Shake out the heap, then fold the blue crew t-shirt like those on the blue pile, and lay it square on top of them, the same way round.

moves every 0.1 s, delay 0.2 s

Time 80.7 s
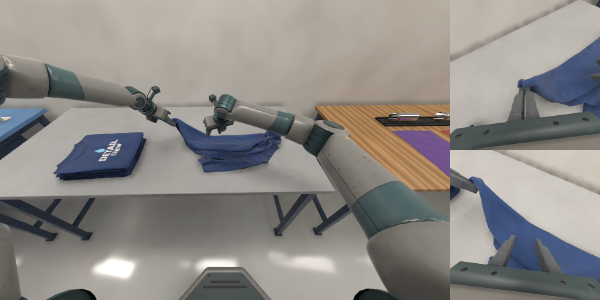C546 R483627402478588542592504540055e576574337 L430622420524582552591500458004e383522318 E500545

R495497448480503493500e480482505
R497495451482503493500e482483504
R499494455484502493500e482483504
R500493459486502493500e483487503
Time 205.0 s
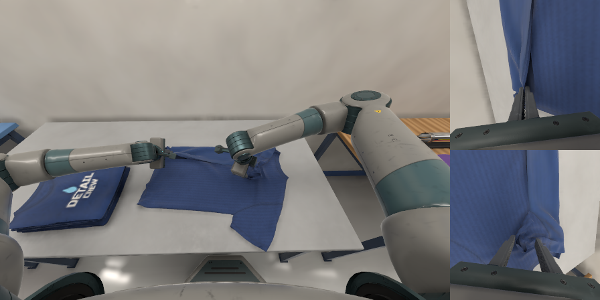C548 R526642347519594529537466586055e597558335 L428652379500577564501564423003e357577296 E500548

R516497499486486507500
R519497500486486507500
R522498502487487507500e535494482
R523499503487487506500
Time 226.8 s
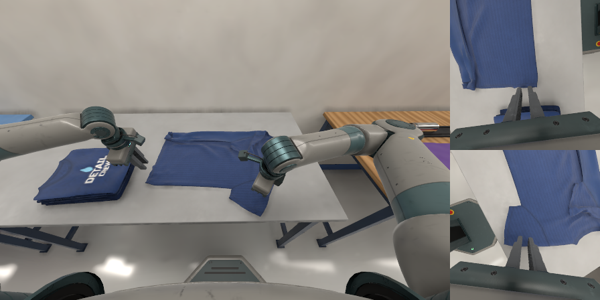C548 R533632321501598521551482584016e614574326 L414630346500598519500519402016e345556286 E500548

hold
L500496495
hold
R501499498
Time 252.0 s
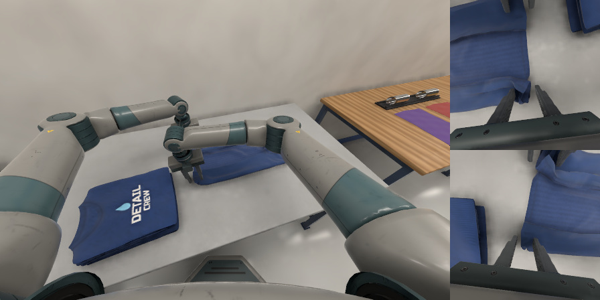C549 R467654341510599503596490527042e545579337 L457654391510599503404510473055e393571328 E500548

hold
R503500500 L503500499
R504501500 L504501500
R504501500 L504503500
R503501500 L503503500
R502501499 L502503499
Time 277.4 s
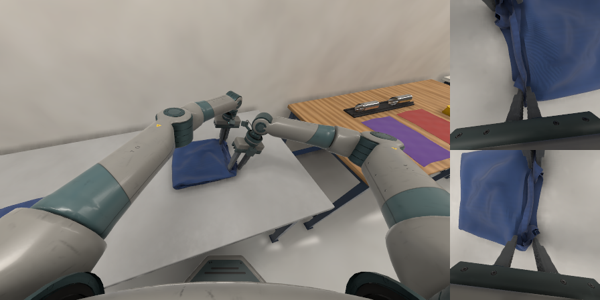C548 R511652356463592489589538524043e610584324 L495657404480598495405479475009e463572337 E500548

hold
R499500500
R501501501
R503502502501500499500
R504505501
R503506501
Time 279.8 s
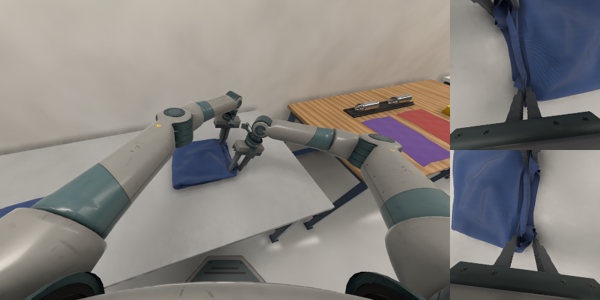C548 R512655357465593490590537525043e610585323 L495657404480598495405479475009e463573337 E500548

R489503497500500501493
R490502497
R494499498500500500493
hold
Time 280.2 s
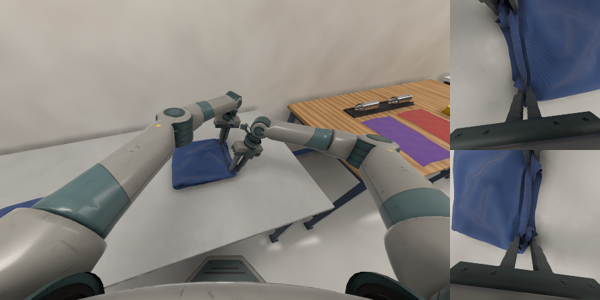C548 R510656356464593490590537525029e609586324 L495657404480598495405479475009e462573337 E500548

R499499499
hold
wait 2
R499501499
R498503499
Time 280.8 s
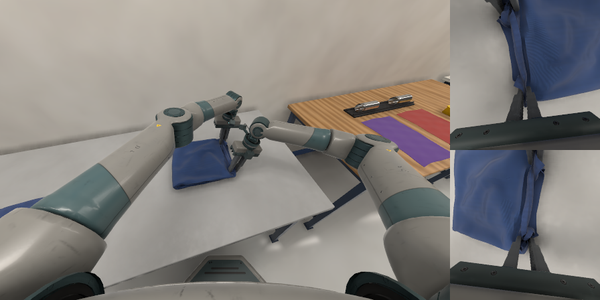C548 R509656356464593490590537525022e609586324 L495657404480598495405479475009e463572337 E500548

R498504499
R498505499
R498504499
hold
R497503499
R495503498
R493502497
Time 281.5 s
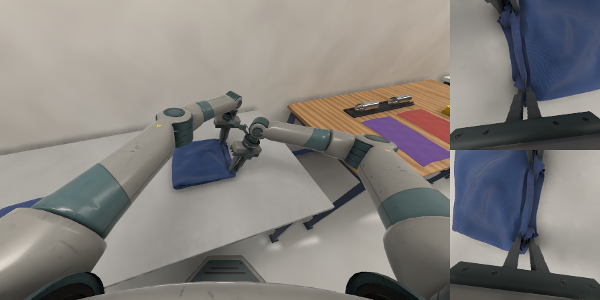C548 R509656356464593491590537525022e608586324 L495657404480598495405479475009e463573337 E500548

R492502497
R494501497
hold
hold
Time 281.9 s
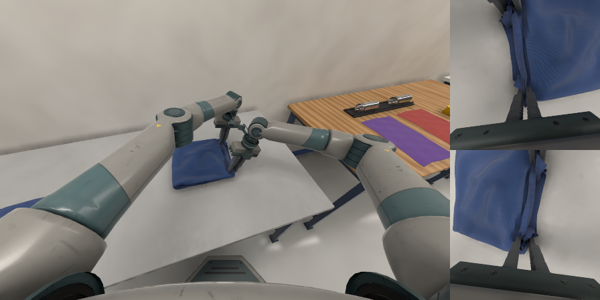C548 R507656356464593491590537525022e607587324 L495657404480598495405479475009e463572337 E500548

hold
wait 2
R498501499500500500493
R497503498
R495504498500500500494
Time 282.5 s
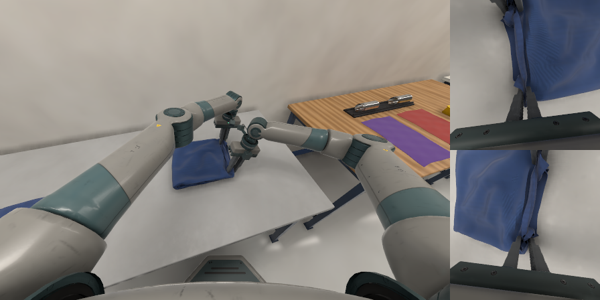C548 R507656355464593491590537525015e607587324 L495657404480598495405479475009e463572337 E500548

hold
R497502499500500500497
hold
hold
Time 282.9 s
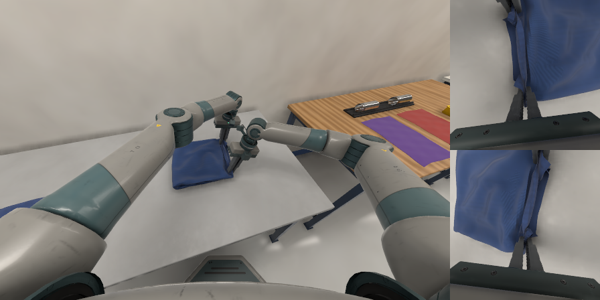C548 R506657355464593491590537525005e606587324 L495657404480598495405479475009e463572337 E500548

R499502499
R499503499500500500497
R498503499500500500504
hold
hold
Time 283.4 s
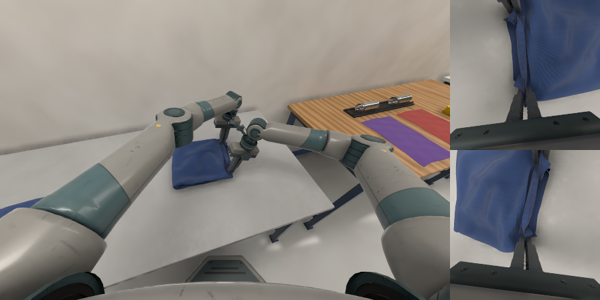C548 R506657355464593491589537525005e607587324 L495657404480598495405479475009e463573337 E500548

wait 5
R498497499
R497491498499500499500
R496482498
R495475498
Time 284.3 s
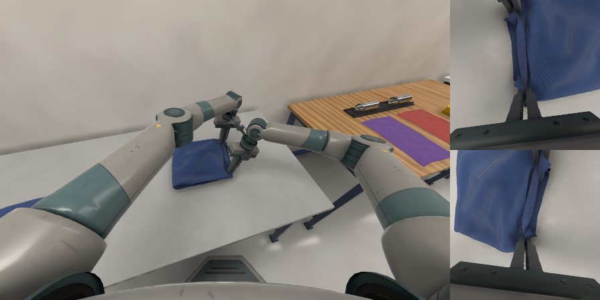C548 R506656355464593490589537525005e606587324 L495657404480598495405479475009e463572337 E500548

R495475499
R496479499
hold
R498494499
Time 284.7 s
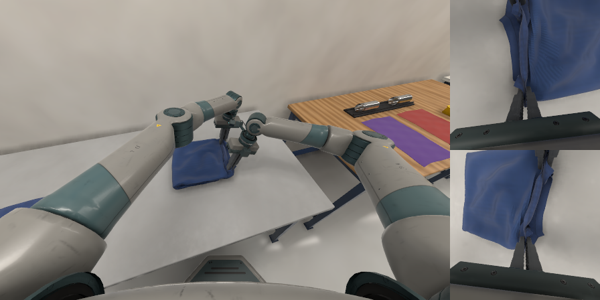C548 R505649355464593490590537524005e606584326 L495657404480598495405479475009e463572337 E500548

hold
hold
hold
R498502499501500497500
R496506499502500494500
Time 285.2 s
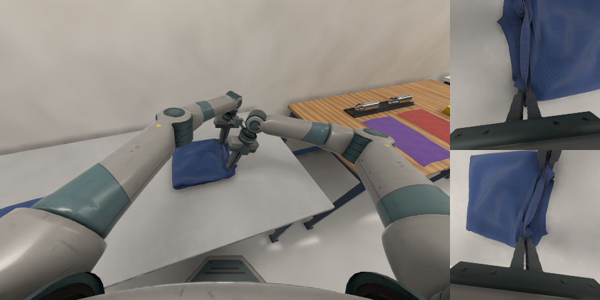C548 R504648354464593490590537524005e606583326 L495657404480598495405479475009e463572337 E500548

R493510499503500489500
R491512499504500486500
R491511500504500486500
R493509499504500488500
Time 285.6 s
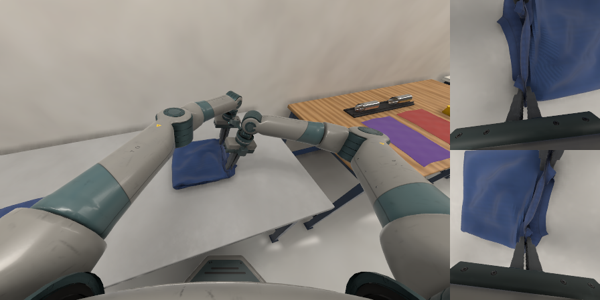C548 R503650354473596492593528525005e600582329 L495657404480598495405479475009e462572337 E500548

R496506499
hold
hold
hold
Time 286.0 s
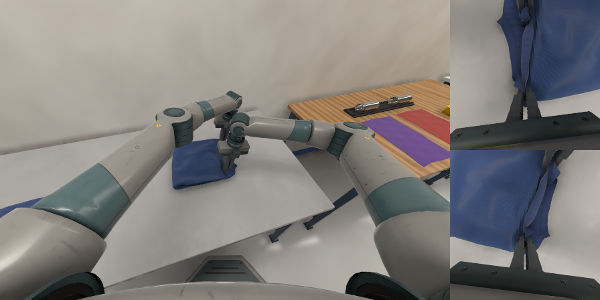C548 R501653354483598495595518526005e594581332 L495657404480598495405479475009e463572337 E500548

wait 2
R503500502500500499538
R508500504
R511500506
R512500506
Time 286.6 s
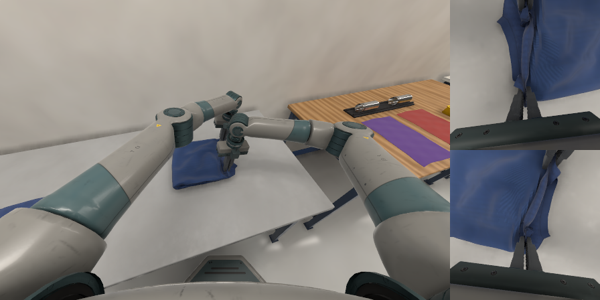C548 R502653355483598495595517526032e594581332 L495657404480598495405479475009e463572337 E500548

R508499504
hold
hold
hold
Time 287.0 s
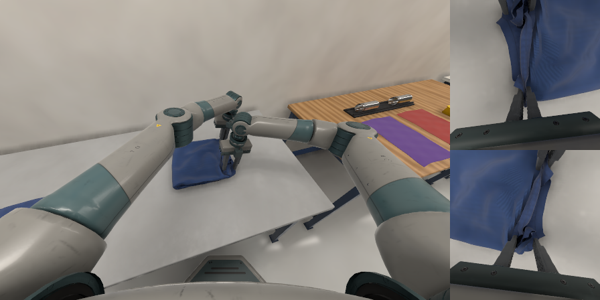C548 R505653356484599495595517526043e596580331 L495657404480598495405479475009e463572337 E500548

R500500500
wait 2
R499501499
R499503499
R499505499
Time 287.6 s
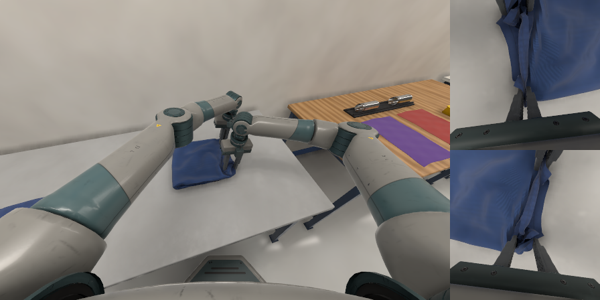C548 R506653357484599495595517526043e596580331 L495657404480598495405479475009e463572337 E500548

R499507500
R498508500e498502500
R498508500
R499507499500500500500
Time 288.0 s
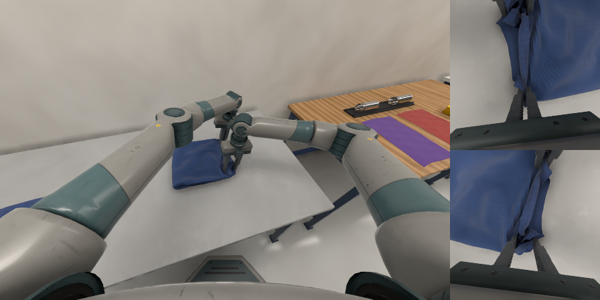C548 R505655357484599495595517526043e596581331 L495657404480598495405479475009e463572337 E500548

R499506499
hold
hold
hold
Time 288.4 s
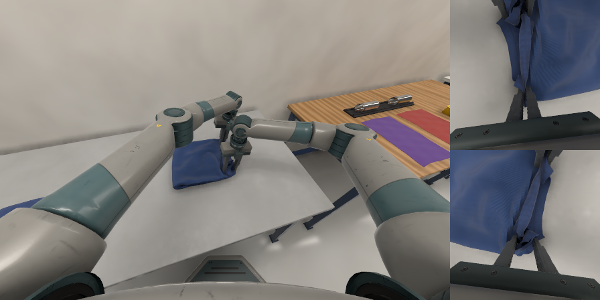C548 R505657357483598496595517526043e596582331 L495657404480598495405479475009e463573337 E500548

hold
R495504498498500504493
R491504497497500507500
R492503497498500507493
hold
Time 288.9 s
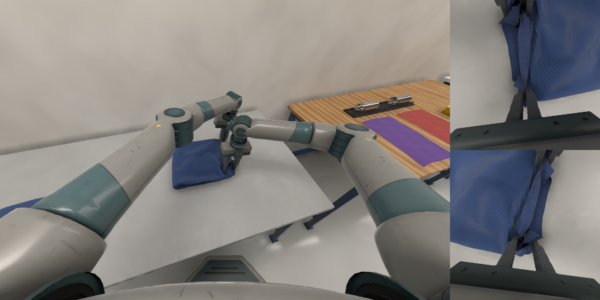C548 R504657357480598495595520526036e596583331 L495657404480598495405479475009e463573337 E500548

R497504497499500502494
hold
hold
hold
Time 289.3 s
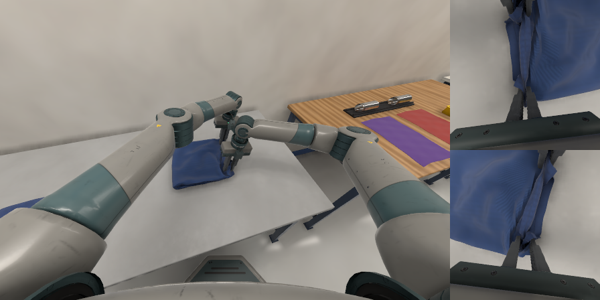C548 R503657357477597494594524525024e597584330 L495657404480598495405479475009e463573337 E500548

R496504497498499505493
R494504497497499510500
R495503498497500510497
R496504498498500507500
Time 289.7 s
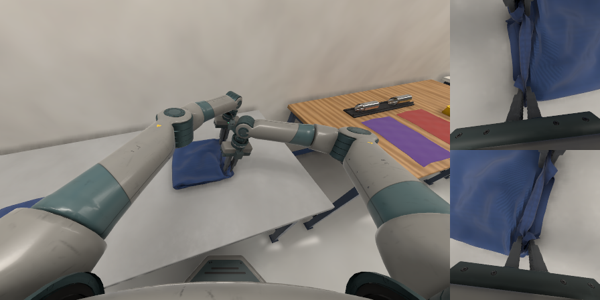C548 R503657356473596492593528525018e599585329 L495657404480598495405479475009e463573337 E500548

R498504498
hold
hold
R496505497498500504494
